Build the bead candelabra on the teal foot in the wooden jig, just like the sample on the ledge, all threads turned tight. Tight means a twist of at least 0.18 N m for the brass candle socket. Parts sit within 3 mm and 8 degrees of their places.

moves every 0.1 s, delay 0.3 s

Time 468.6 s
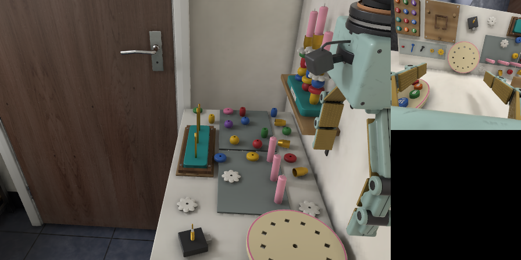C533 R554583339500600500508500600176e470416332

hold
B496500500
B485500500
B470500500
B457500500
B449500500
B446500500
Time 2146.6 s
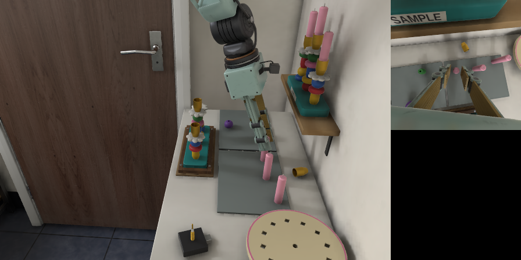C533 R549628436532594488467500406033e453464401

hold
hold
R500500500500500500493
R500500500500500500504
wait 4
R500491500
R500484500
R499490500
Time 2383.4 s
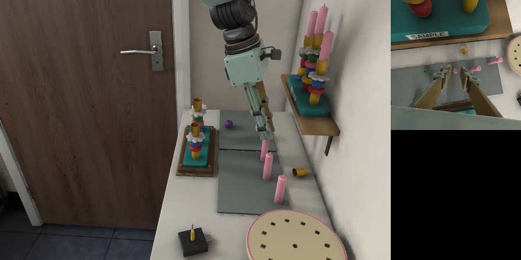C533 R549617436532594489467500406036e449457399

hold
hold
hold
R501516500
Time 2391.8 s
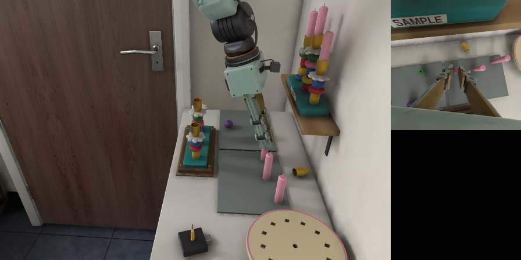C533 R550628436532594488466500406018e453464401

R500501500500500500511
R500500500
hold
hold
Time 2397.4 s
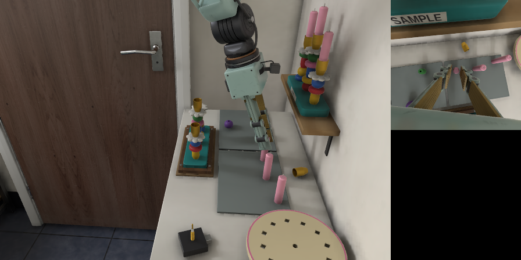C533 R550628436532594489467500406030e453464401

hold
hold
hold
R500483500
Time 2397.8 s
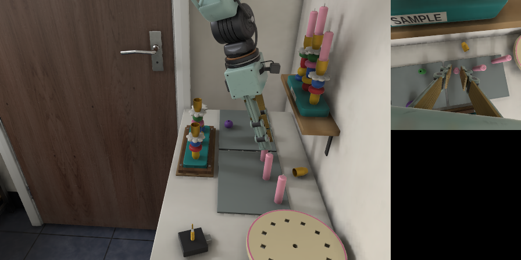C533 R550628436532594489467500406030e453464401

R500467500500500500506
R499466500
R500481500
R500494500
hold
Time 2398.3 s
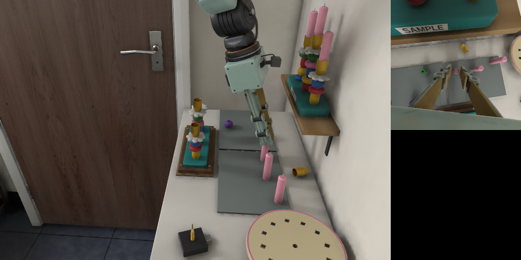C533 R549619436533594489467500406030e449457399

R500499500
hold
hold
hold
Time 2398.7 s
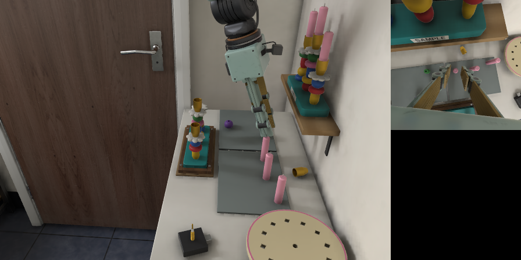C533 R549616436532594489467500406036e449456399

hold
hold
R501516500
R501530500
R501533500
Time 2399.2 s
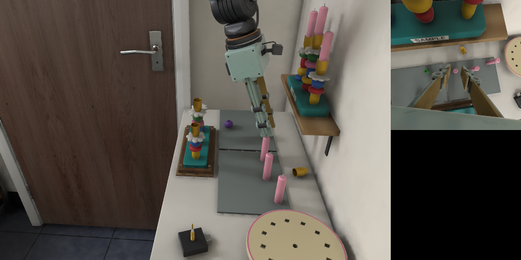C533 R549616436532594489467500406036e449456399

R499522500
R499510500
R500505500
hold
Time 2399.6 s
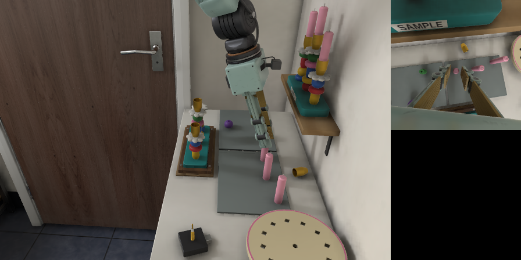C533 R550627436532594488467500406036e453463401

R500499500500500500478
hold
hold
hold
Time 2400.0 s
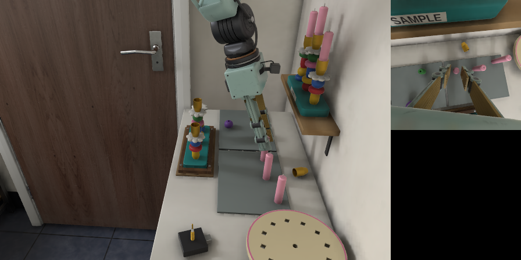C533 R550628436532594488467500406036e453464401

hold
hold
hold
R500501500500500500493
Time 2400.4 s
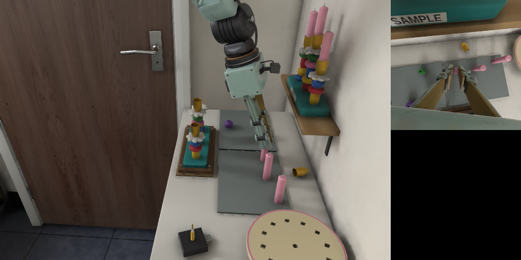C533 R550628436532594488467500406018e453464401

R500501500500500500504
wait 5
R500491500
R500484500
R500490500
R501504501
R501512501
R500510500
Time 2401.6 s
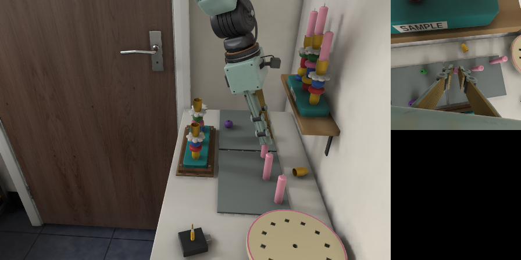C533 R549624436532594489467500406018e452461400

hold
hold
hold
R500501500
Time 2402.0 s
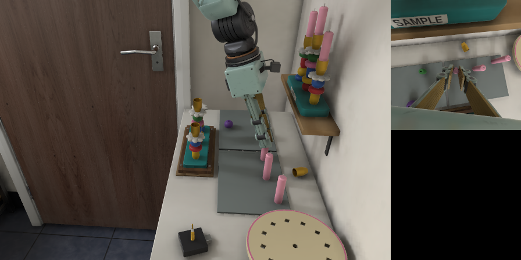C533 R550628436532594488467500406019e453464401

hold
hold
R500500500500500500511
hold
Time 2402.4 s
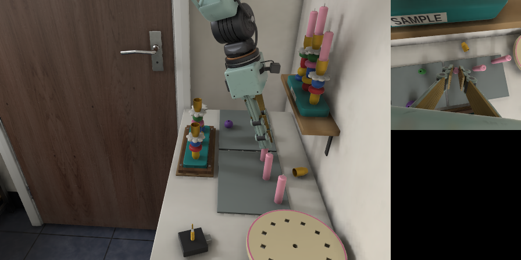C533 R550628436532594488467500406018e453464401

hold
hold
hold
hold
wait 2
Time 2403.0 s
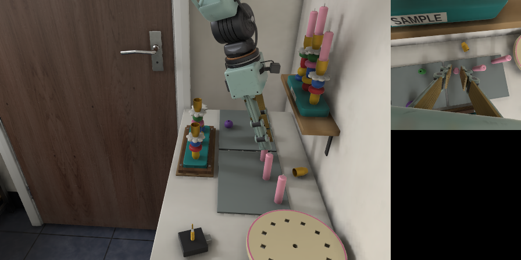C533 R550628436532594488467500406030e453464401

hold
hold
hold
hold
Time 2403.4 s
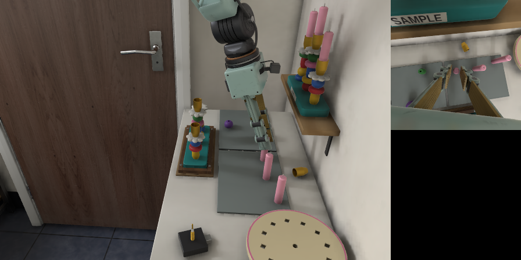C533 R550628436532594488467500406030e453464401

hold
R500483500
R500468500500500500506
R499466500
R500481500500500500500
R500493500
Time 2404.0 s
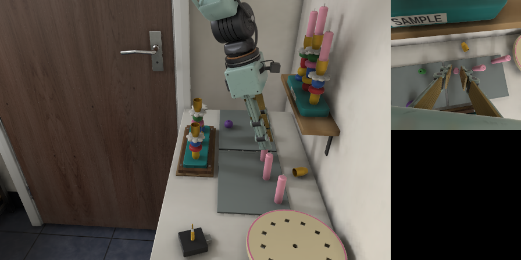C533 R550621436532594489467500406030e451460400

hold
hold
hold
hold
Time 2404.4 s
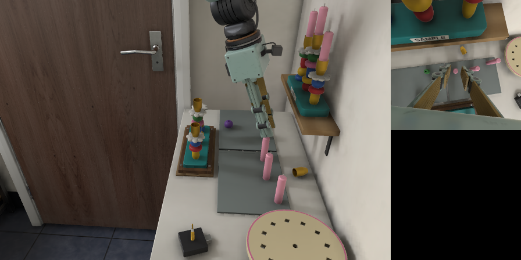C533 R549616436532594489467500406036e449456399

hold
R500515500
R500530500
R501533500
R499523500
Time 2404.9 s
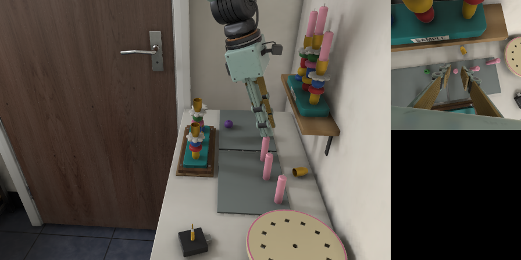C533 R549617436532594489467500406036e449458399

R499509500
R500504500
hold
R500500500500500500478
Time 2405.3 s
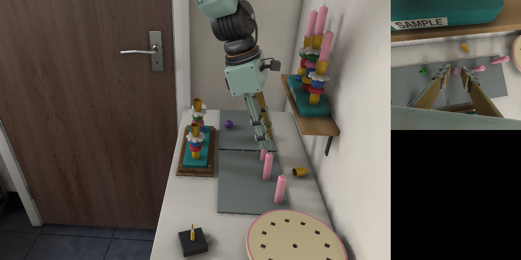C533 R549628436532594488467500406036e453464401

hold
hold
hold
hold
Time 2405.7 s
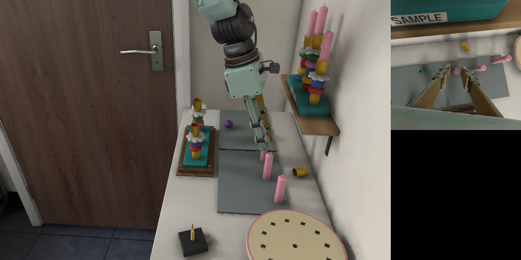C533 R550628436532594488467500406036e453464401

hold
hold
R500500500500500500493
R500500500500500500504
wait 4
R500491500
R500484500
R499490499
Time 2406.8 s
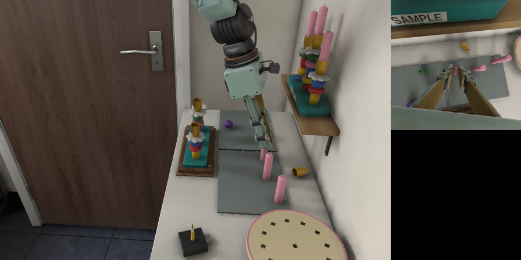C533 R550628436532594488467500406018e453464401

R501504500
R501512500
R500510500
R500506500
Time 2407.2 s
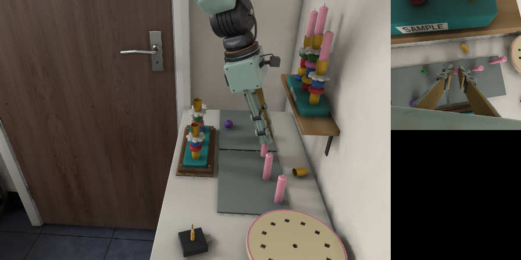C533 R549624436532594489467500406018e452462401

hold
hold
hold
hold
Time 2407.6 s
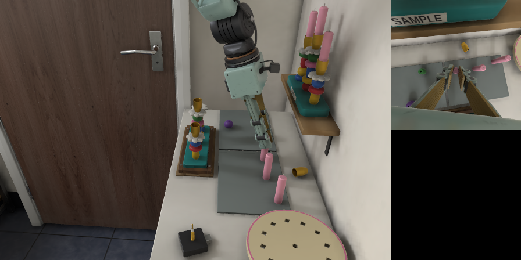C533 R550628436532594488467500406018e453464401

R500500500500500500511
hold
hold
hold
hold
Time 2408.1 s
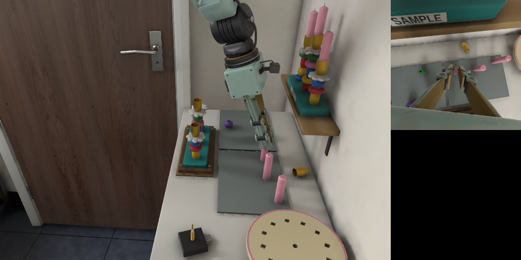C533 R550628436532594488467500406029e453464401

hold
R500483500
R500468500500500500506
R499467500
R500481500
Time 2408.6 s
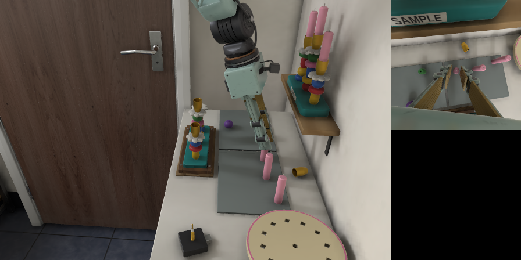C533 R550628436532594488467500406030e452462401

R500493500
hold
hold
hold
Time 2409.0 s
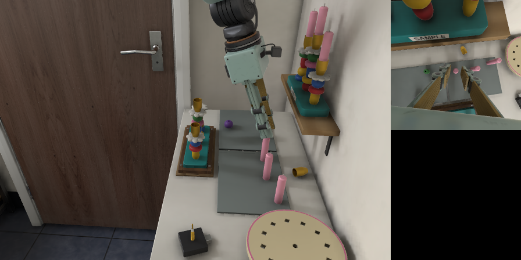C533 R549616436533594489467500406036e449456399

hold
hold
R500515500
R500530500
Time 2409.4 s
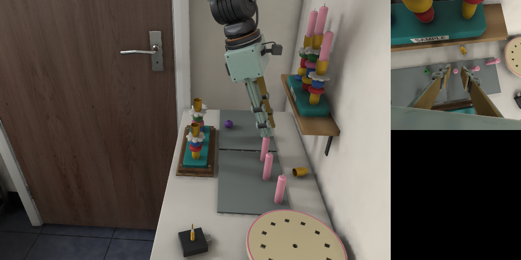C533 R549616436532594488467500406036e449456399

R501533500
R500522499
R500509500
hold
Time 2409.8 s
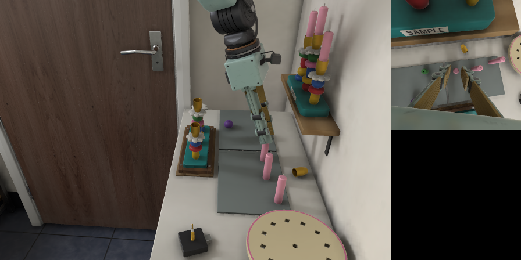C533 R550626436532594488467499406036e452462401

R499501500
R499500500500500500478
hold
hold
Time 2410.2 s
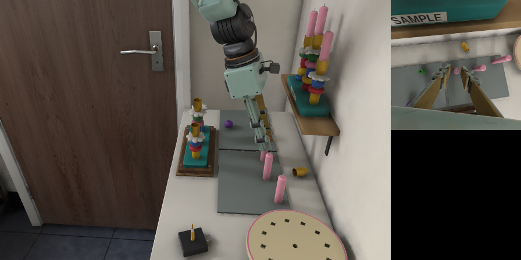C533 R549628436533594488467500406036e453464401

hold
hold
hold
R500500499500500500493
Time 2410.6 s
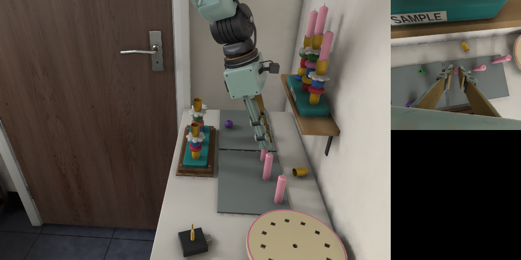C533 R549628436532594488467500406019e453464401

R500500499500500500504
R500500500
hold
hold
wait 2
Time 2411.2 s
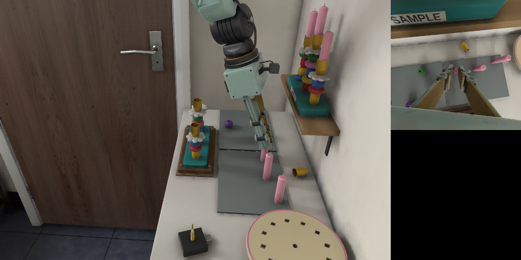C533 R549628436532594488467500406018e453464401

R500491500
R500484500
R500490500
R501504500
R501512500
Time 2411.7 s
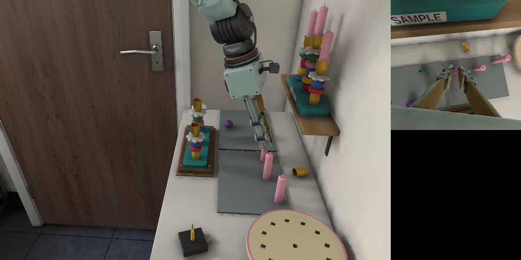C533 R549626436533594488467500406018e451462401

R500510501
R500506501
hold
hold
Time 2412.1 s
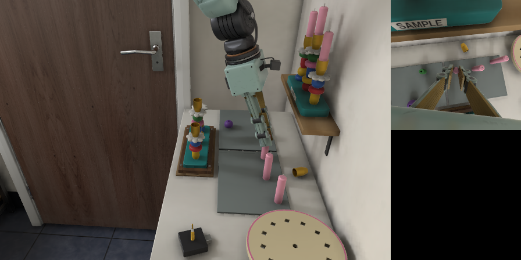C533 R550627436532594488467500406018e453464401

hold
R500501500500500500511
R500500500
hold
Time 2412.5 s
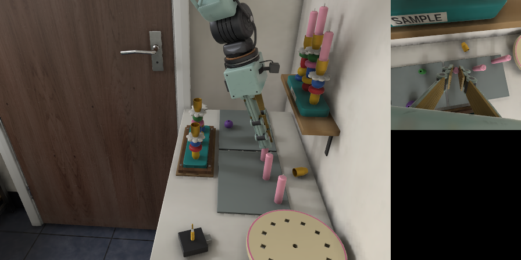C533 R550628436533594488467500406018e453464401

hold
hold
hold
hold
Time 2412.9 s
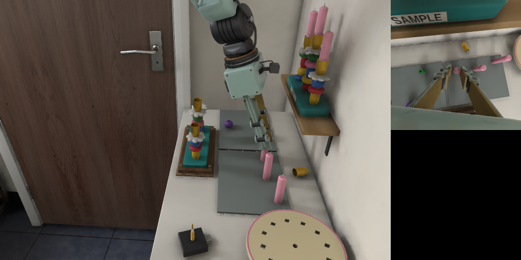C533 R550628436533594488467500406030e453464401

R500483500
R500468500500500500506
R499467499
R500481500
R500493500500500501500
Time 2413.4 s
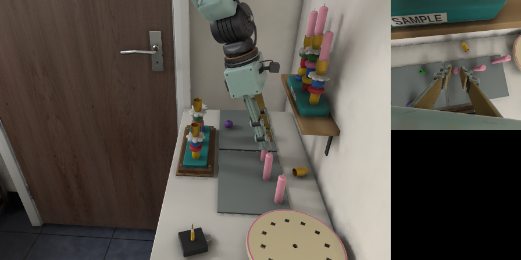C533 R550624436533594488467500406030e450460400

R500496500
hold
hold
hold
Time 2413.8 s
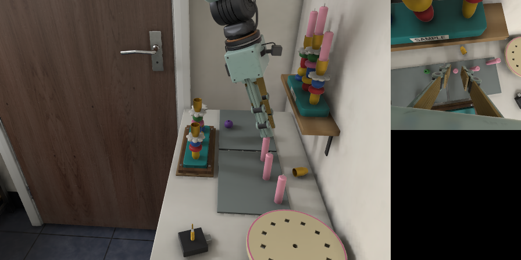C533 R549616436532594489467500406036e449456399

hold
R500516500
R501530500
R501533500
R500522500
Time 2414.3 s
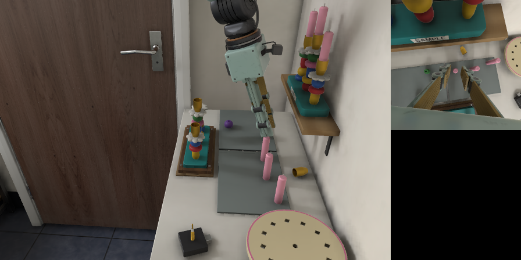C533 R549616436532594489467500406036e450458399

R500510500
hold
hold
R499499500500500500478
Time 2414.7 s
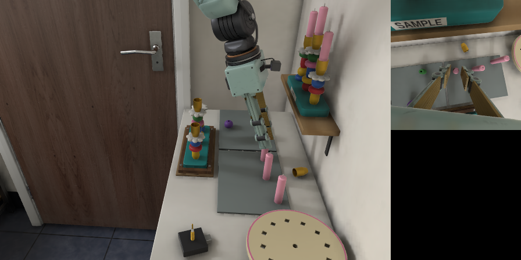C533 R550628436532594489467500406036e453464401

hold
R500500500
hold
hold
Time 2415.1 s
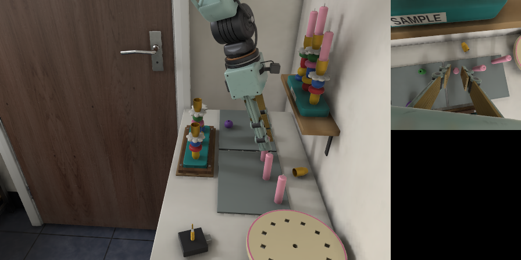C533 R550628436532594489467500406035e453464401

hold
R500500500500500500493
R500500500500500500504
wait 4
R500491500
R500484500
R499490500
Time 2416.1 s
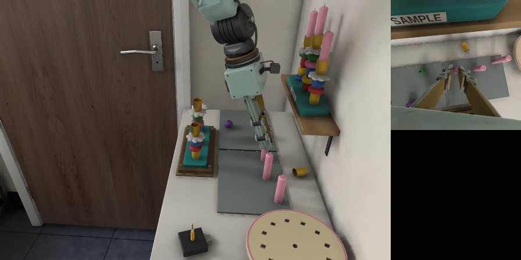C533 R550628436532594489467500406018e453464401

R500504500
R501512500
R500510500
R500506501
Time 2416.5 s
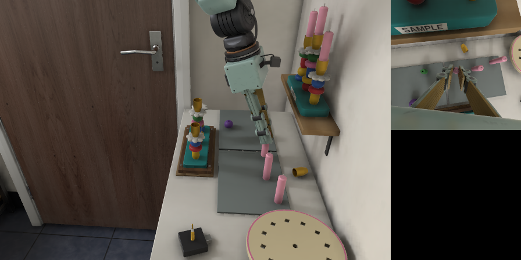C533 R549625436532594489467500406018e452462401

hold
hold
hold
R500501499500500500511
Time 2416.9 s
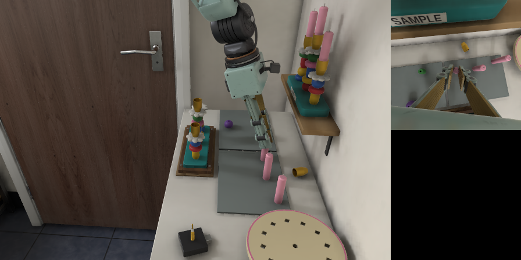C533 R550628436532594489467500406018e453464401

hold
R500500500
hold
hold
hold
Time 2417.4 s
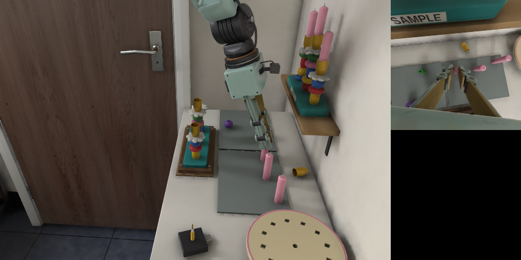C533 R550628436532594489467500406023e453464401

hold
hold
R500483500
R500468500500500500506
R499466500
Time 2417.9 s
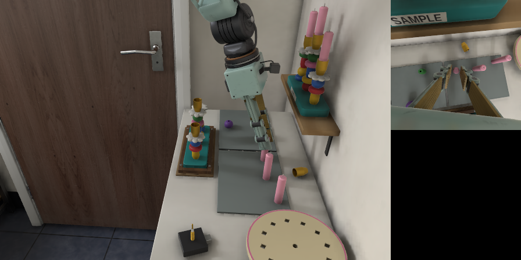C533 R550628436532594489467500406030e453464401

R500480500
R500493500
hold
hold
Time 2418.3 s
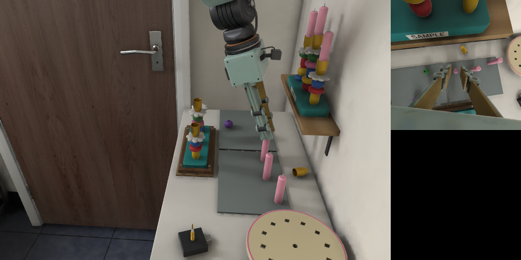C533 R549617436533594489467500406036e449457399

hold
hold
hold
R500515500
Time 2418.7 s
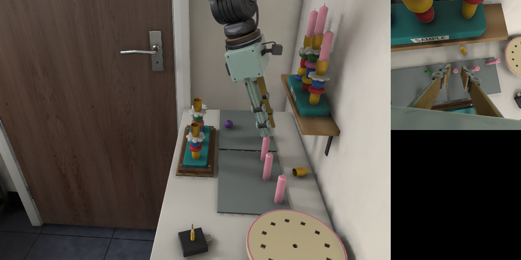C533 R549616436532594489467500406036e449457399

R500530500
R501533500
R500522499
R500509500
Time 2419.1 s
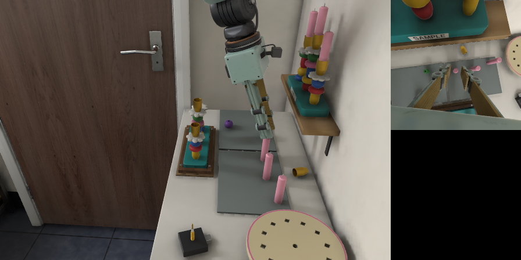C533 R550622436532594489467500406036e451460400

hold
hold
R500500500500500500478
hold
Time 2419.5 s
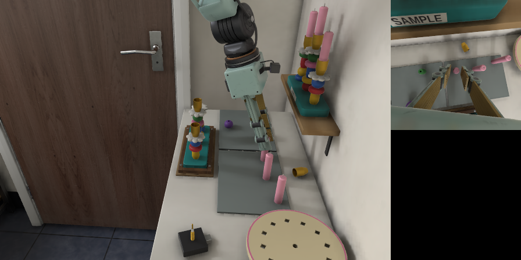C533 R550628436532594488467500406036e453464401

hold
hold
hold
hold
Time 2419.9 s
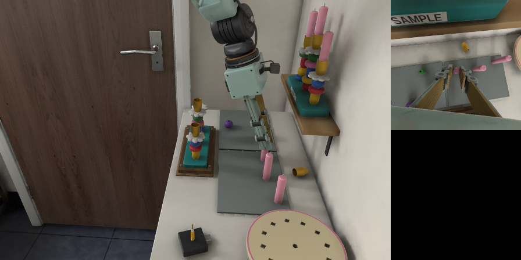C533 R550628436532594488467500406019e453464401

R500500500500500500493
R500500500500500500504
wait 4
R500491500
R500484500
R499490500
R500504500
R501511500
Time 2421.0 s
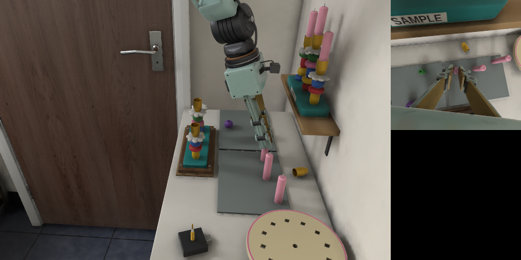C533 R550626436533594489467500406018e452462401

R500510500
hold
R500503500
hold
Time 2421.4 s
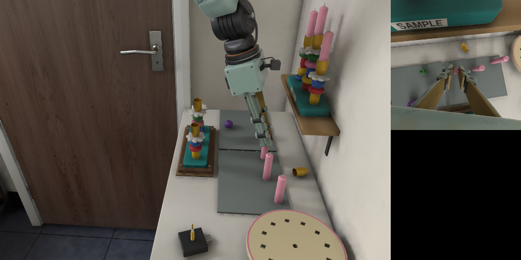C533 R550627436532594488467500406018e453464401

hold
R500500500500500500511
hold
hold
hold
